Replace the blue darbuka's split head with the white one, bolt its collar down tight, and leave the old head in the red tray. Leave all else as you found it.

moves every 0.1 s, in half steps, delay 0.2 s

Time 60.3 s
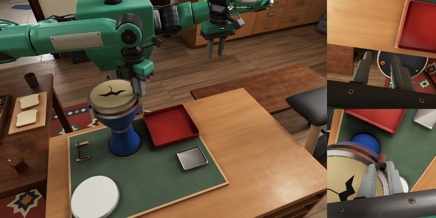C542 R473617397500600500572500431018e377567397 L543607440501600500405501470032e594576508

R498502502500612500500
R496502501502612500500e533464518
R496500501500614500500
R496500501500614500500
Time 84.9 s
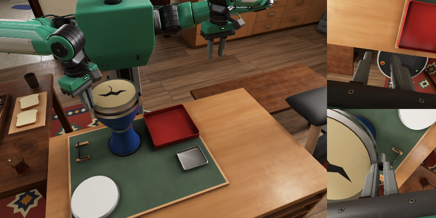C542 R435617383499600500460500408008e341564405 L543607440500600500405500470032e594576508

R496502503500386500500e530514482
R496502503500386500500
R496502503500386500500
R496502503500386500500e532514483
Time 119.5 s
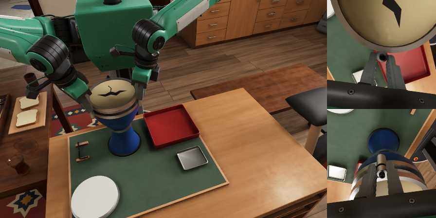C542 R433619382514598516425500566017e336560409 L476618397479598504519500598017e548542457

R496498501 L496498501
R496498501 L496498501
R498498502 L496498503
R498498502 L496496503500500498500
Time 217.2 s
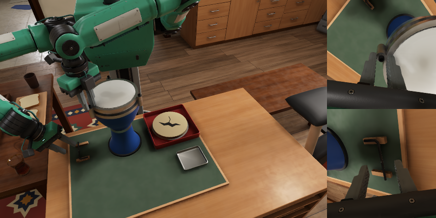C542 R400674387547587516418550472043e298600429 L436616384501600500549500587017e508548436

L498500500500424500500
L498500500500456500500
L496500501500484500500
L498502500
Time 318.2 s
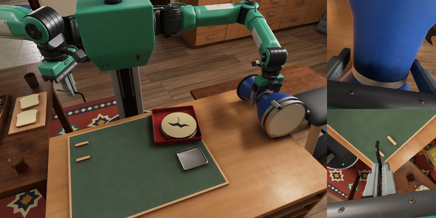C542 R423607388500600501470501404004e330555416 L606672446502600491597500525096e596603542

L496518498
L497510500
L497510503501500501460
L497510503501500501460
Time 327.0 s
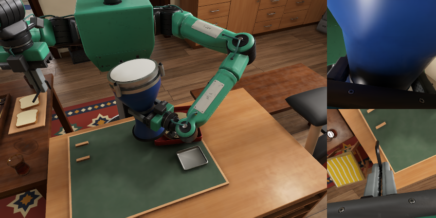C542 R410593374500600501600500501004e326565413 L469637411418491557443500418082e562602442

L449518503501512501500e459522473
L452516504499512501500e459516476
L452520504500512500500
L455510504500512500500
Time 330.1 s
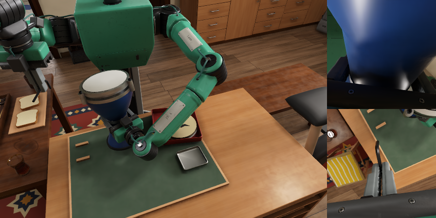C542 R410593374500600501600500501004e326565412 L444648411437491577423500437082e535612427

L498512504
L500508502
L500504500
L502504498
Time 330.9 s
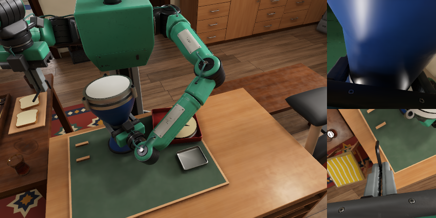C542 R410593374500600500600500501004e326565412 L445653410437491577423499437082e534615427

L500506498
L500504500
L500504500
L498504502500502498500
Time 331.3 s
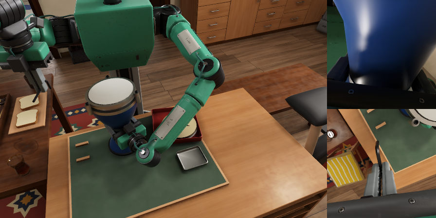C542 R410593374500600501600500501004e326565412 L446654409437491577423499436082e533616427

L498502502
hold
hold
hold
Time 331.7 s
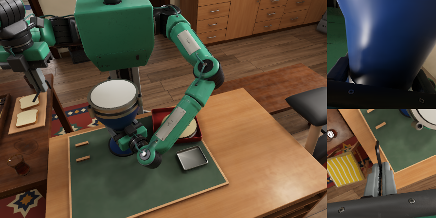C542 R410593374500600501600500501004e326565412 L447655408437492577423499437082e533616427

L496504504500500498510
hold
hold
hold
hold
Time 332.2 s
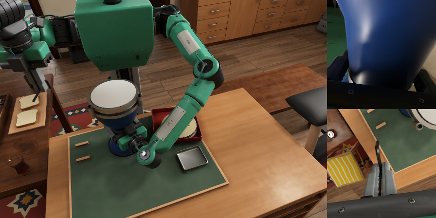C542 R410592374500600500600500501004e326565412 L446655408437492577423499437092e533616427

hold
L498502502500500500516
hold
hold
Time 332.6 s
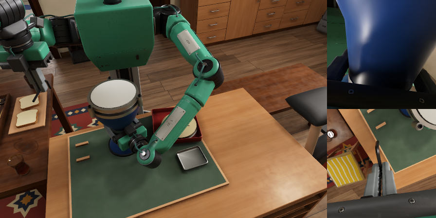C542 R410593374500600500600500501004e326565412 L446655408437492577423500437092e533616427

hold
R496500502500506500500 L500500496498500498500
R496500502500516500500 L506500490
R498502502500526500500 L517500479496500496500
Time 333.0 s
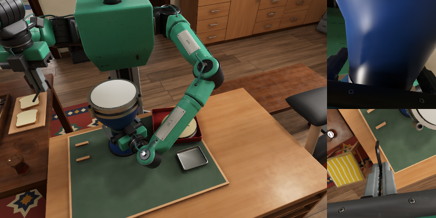C542 R410593374500600500600500501004e326565412 L447655408437492577423500437108e533617427

R498502502500532500500 L529500463494502494500e502488500
R498500502500538500500 L540498451492502492500e498486498
R496500500500542498500 L544498447490500492500e498488498
R496502502500542498500 L550496448488498490500
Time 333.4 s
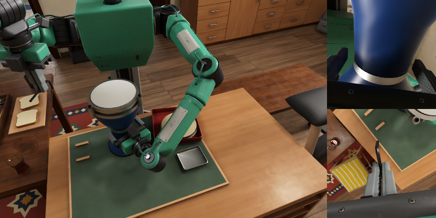C542 R410593374500600501599501484004e326564413 L451655403437496577422500437108e532615426

R498504504500536500500 L556490454484498485500
R500504506500528500500 L563486462479498481500
R502502506500524500500e526480495 L569480468475496477500
R504504508500524500500e526480495 L571476476473496477497e547434518
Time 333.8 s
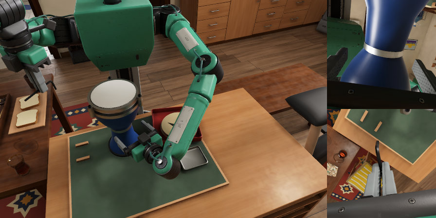C542 R410593374500600500589500454004e326563413 L463654391437510577423501436108e531611425

R506506512500526500500 L568472488473496477500
R506508512500524500500 L562464504471498475491
R506508512500524500500 L553454524471500475500
R508508514500524500500 L547444542471504475489e568400556
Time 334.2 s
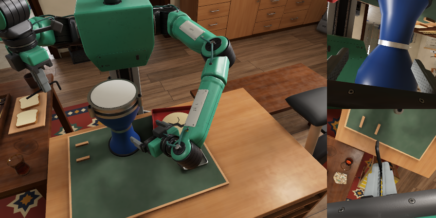C542 R412594376500600500579500439004e327561414 L478648387438535570425501433097e539597428

R507508516500524500500 L544438555473504475500e566398566
R508510514500524500500 L540436559473504475488e564404576
R508510514500526498500 L536438561471504475500e559414580
R510510514500526498500 L522442561471506477490e556434578
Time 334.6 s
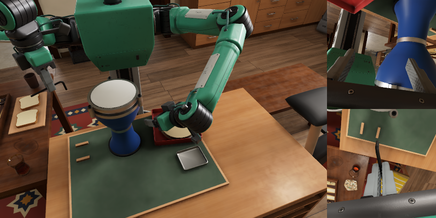C542 R414595379500600500567501426004e327560414 L489636396448559561424501435075e552576439

R508510514500524500500 L504446562473508477500e550452572
R508510512500524500500 L482452565473510477491e534452565
R508510512500524500500 L464458567471512479500e516444559
R508510514500524500500 L454462567471512481490e506440556
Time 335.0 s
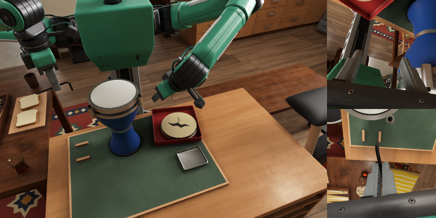C542 R417597381500600500552500415004e328559415 L493624409462579548422500438055e561560454

R508510514500524500500 L450462566471512481500e498440554
R508510512500524500500 L450462566471512479492e492440554
R508510510500524498500 L450462562471512479500e486442552
R508512510500526498500 L444468550473512481496e477444543
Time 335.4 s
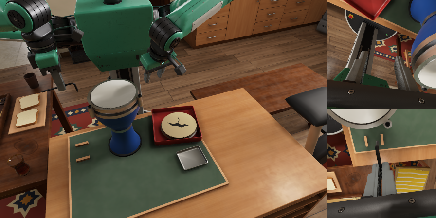C542 R419599384500600500536500407004e329558415 L483616423478592532416499445036e560545464

R506514508500526500500 L435476530473514483500e463448529
R504516506500524500500 L426486510470514485500e450454514
R504516504500524500500 L416492495468514487500e440458506
R502516502500524500500 L412496487470516487500e432462502
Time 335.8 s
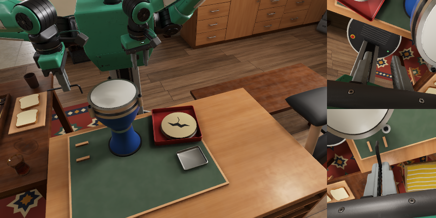C542 R422601386500600500518500402004e330557415 L471610432494599512411500454032e549531470

R502516502500524500500 L412496483470516487500e428464504
R504514504500524500500 L420502483470514487500e432468510
R504514504500524500500 L430508486470510489500e438470514
R502512504500524500500 L448518486472508491500e447476518
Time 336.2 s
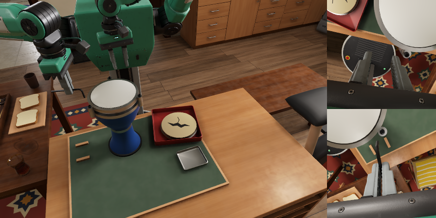C542 R423604386500600500500500400004e331556414 L454609429504599490407500464032e529521469

R500510502500526498500 L466528489476504493500
R500508502500526498500 L480530493482502493500
R500506502500524500500 L488522496486500496500
R498506502498518500500 L492514498492500498500
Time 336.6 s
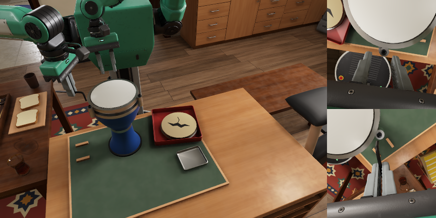C542 R424607386500600500481501402004e332555414 L444613426510595472405500468032e511515471

R498504502498510500500
hold
hold
R496500500
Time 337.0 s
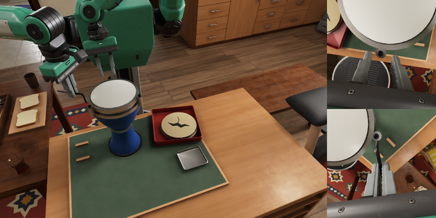C542 R424607386500600500470500404004e332555415 L443615426511594467405500468032e506514472

hold
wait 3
L498506500
L498512500500502500500
R500504502500508500500 L500520498
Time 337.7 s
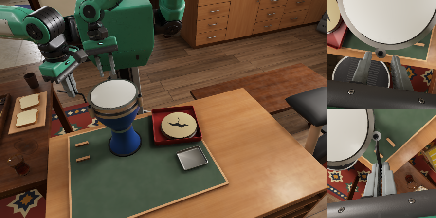C542 R424607386500600500471500404004e332555415 L443615426511594467405500468032e506514472

R502506506502516500500 L500526498500502500500
R506508510502524500500 L500526496
R508512510500530500500e536478495 L500524496
R508512510500528500500 L498516498
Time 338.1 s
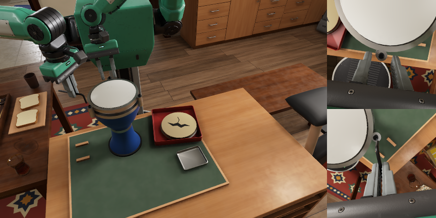C542 R424608386500600500467500406004e332554415 L444618425511594467405500469032e505515470

R504510508500520500500 L498510500500500500468
R500508506500512500500
R498508504500508500500
R498508502500506500500
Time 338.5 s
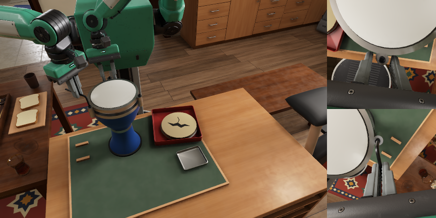C542 R427610388500600500448500414004e334552415 L444622425510594467405500470018e504516468

R498508502500506500500
R498508502500506500500
R498506502500506500500
R500504504500510500500
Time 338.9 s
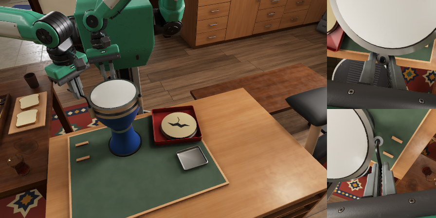C542 R427611389500600500444500417004e334552415 L444622425511594467405500470018e504516468

R502502508500514498500
R504502508500520498500
R504502508500522500500
R504502506500520500500
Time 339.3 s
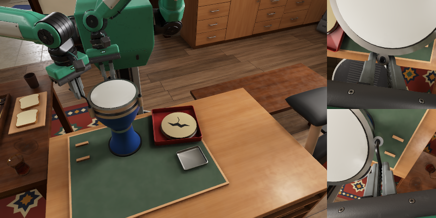C542 R427612389500600500438500422004e335552415 L444622425511594467405500470018e504516468

R502502506500516498500
R500502504500510498500
hold
hold
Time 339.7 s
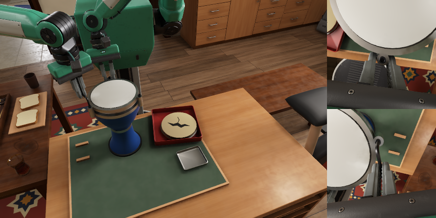C542 R428612390500600500427500431004e336550415 L444622425511594467405500470018e504516468

hold
hold
hold
hold
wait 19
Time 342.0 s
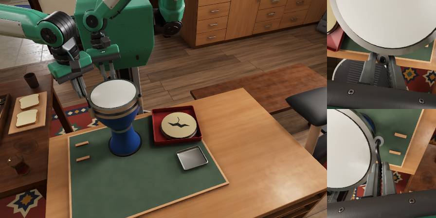C542 R428612391500600500426500433004e336550415 L444622425511594467405501470018e504516468

hold
hold
hold
R496502500500496500500
R494502498500494500513
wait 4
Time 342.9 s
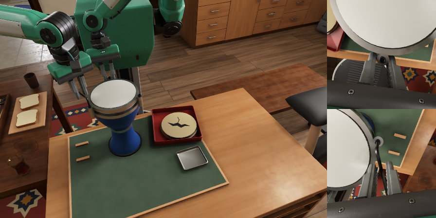C542 R428612390500600500428500431015e336551415 L444622425511594467405501470018e504516468

R494502504
R490500508
R481500517
R473500525e500486508
R467500529e496486512
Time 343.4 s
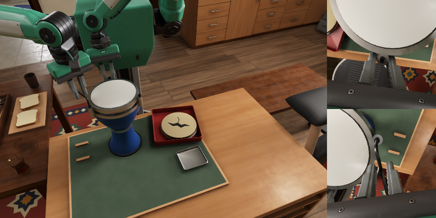C542 R427612391500600500428500431017e335551416 L444622425511594467405501470018e504516468

R469500529
R479502517
R490500506
hold
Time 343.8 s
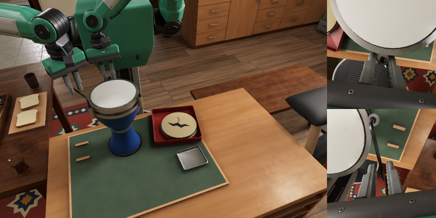C542 R422611397500600500428500431017e329551419 L444622425511594467405501470018e504516468

R498502502500500500483
hold
hold
hold
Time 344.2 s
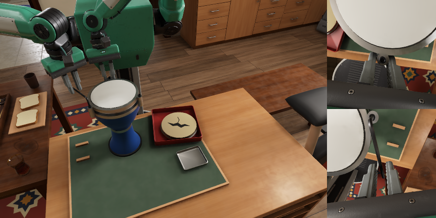C542 R421611397500600500428500431006e328551420 L444622425511594467405501470018e504516468

hold
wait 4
R502502506500510500500
R508502510500522500500
R514502514500532500500
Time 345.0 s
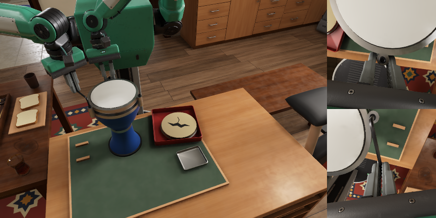C542 R422611397500600500428500431004e328551420 L444622425511594467405501470018e504516468

R517502517500536498500
R520502515500538498500
R520502513502538498500
R522502511500538498500e552464498
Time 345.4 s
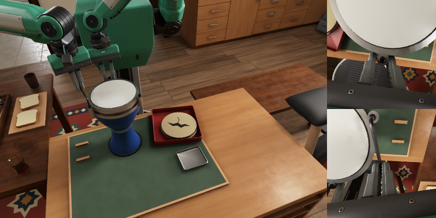C542 R425611400500600500416500446004e331548420 L444622425511594467405501470018e504516468

R522502511500538498500
R524502509500538500500
R524502507500538500500
R524504505500538498500
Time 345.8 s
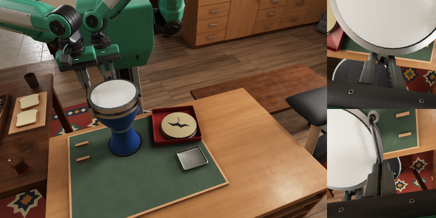C542 R430611402500600500403500475004e336543421 L444622425511594467405501470018e504516468

R524504503500536498500
R520504501500532498500
R516504501500526498500
R510504500
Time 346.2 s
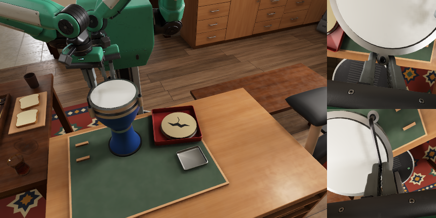C542 R435611402499600501400499501004e342539421 L444622425511594467405501470018e504516468

hold
hold
R500504502498500498500
R502504500498502498500
R506504500500508498500
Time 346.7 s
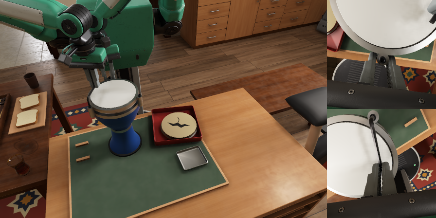C542 R437611402499600501401499510004e345537421 L444622425511594467405501470018e504516468

R510504498500516498500
R514504498500520498500
R514504496500522498500
R512504496498520498500
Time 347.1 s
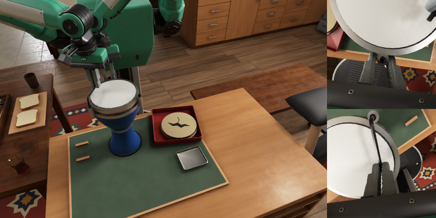C542 R438611402499600500401499516004e346537421 L444622425511594467405501470018e504516468

R510504498498516498500
hold
R502504500
hold
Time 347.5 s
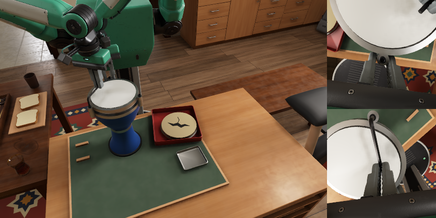C542 R440611402499600500404499529004e349535421 L444622425511594467405501470018e504516468

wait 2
R504504498500508498500e536486499
R510504496500514498500e542484501
R512504494498520498500
R514504494498522498500
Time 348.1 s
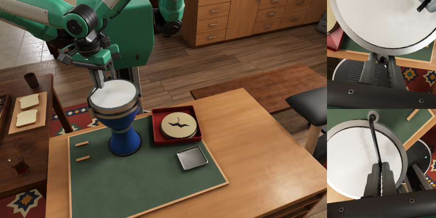C542 R441611401500600501405499533004e350534422 L444622425511594467405501470018e504516468

R512504494500522498500
R510504494500518498500
hold
hold
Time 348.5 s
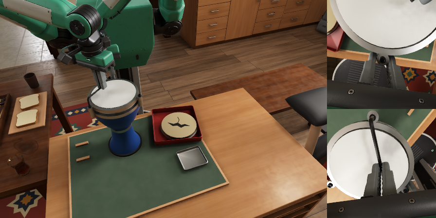C542 R443611400500600501411499546004e353532422 L444622425511594467405501470018e504516468

hold
R506506496498508498500
R510506494498516498500
R512504490498522498500 L496502500500500502500
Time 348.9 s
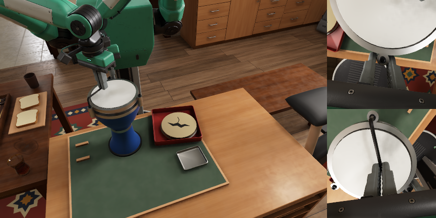C542 R444611400500600501413499550004e354532423 L444622425511594467405501470018e504516468

R512504490500522498500
R510506490500520500500
R508506492498516500500
R506506494498510498500
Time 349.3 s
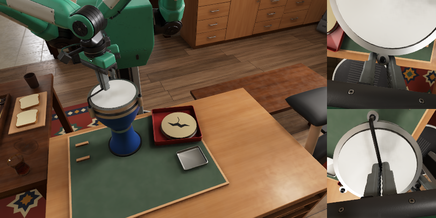C542 R446611398500600501421499561004e357531423 L444622425511594467405501470018e504516468

hold
R500506498498502498500
hold
hold
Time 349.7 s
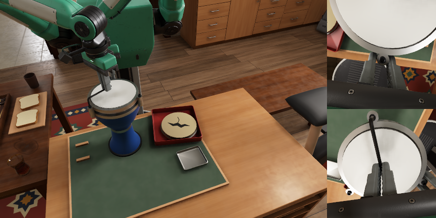C542 R447611397499600501425499566004e359530423 L444622425511594467405501470018e504516468

R504504496498508498500
R508504492500516498500
R510506488500522498500
R510506486498524498500
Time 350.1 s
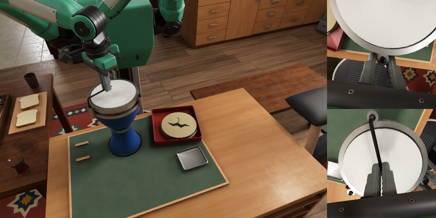C542 R448611397500600500428500569004e359530423 L444622425511594467405501470018e504516468

R508506488498522498500
R506506490498516498500
R504506492498510500500
hold
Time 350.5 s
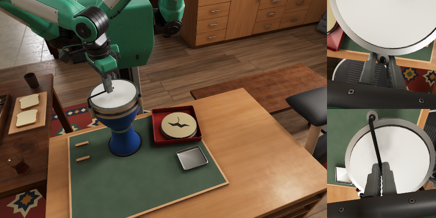C542 R449611395500600501438499579004e362529424 L444622425511594467405501470018e504516468

hold
hold
R502506494498508498500 L496504500
R506506490498516498500
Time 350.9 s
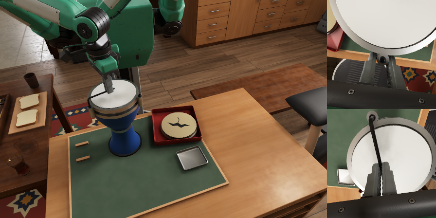C542 R450611395499600500441499580004e363529424 L444622425511594467405501470018e504516468

R508506486498522498500
R509506484498524498500
R507506484498522498500
R504506486498518498500
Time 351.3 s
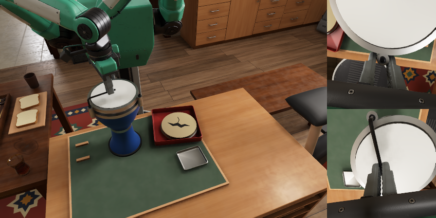C542 R451611393499600500448499585004e365528424 L444622425511594467405501470018e504516468

R502506490498512498500
hold
hold
hold
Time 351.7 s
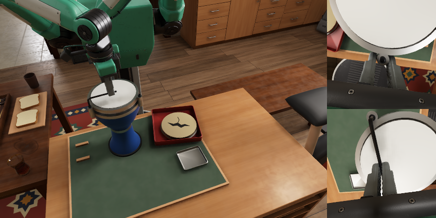C542 R452611391500600500458500591004e367528424 L444622425511594467405501470018e504516468

R502506492500508500500
R502506488500516500500
R505506484498522498500
R505506482496524498500
R503506482498524500500
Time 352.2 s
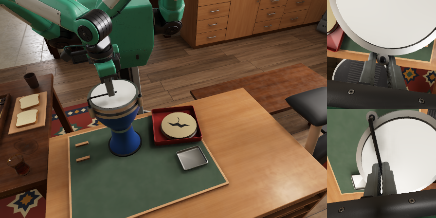C542 R452611391499600501461499592004e368528424 L444622425511594467405501470018e504516468

R503506484498520500500
hold
hold
hold
